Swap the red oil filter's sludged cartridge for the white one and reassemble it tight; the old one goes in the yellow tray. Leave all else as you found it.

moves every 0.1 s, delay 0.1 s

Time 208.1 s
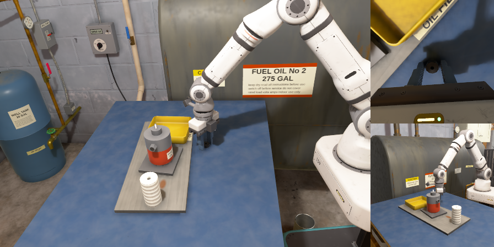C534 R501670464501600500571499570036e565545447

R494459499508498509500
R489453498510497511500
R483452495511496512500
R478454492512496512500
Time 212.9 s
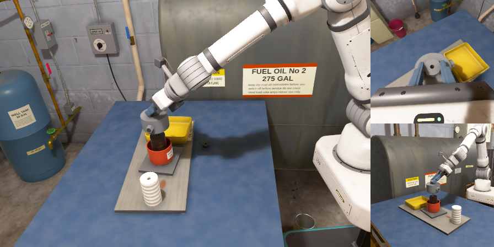C534 R460613446439567543558500582033e581534427

R529479496
R539501495
R545519494
R545531494
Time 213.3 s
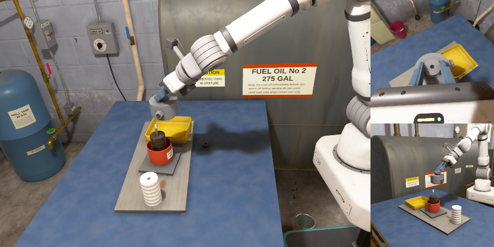C534 R472604444439566543558500582033e594529427

R543535494
R540538495
R538540495
R534543495
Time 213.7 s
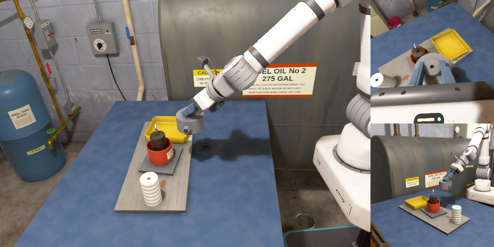C534 R490619443438566543558500582033e602527427

R530546496500500499500
R522546498
R515542499
R508531499
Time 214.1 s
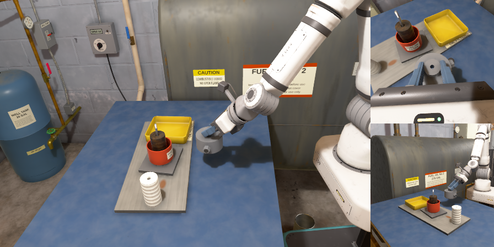C534 R503638441439566543557500582033e598528426

R503519499
R501508500
R501501500
hold
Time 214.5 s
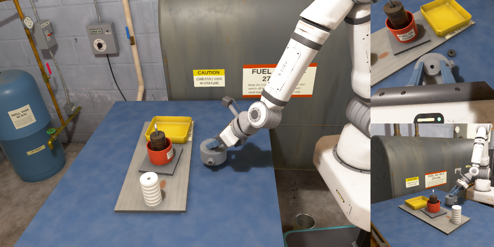C534 R504649441439566543557500582033e590531424

hold
R500507500
R501514500
R501515500
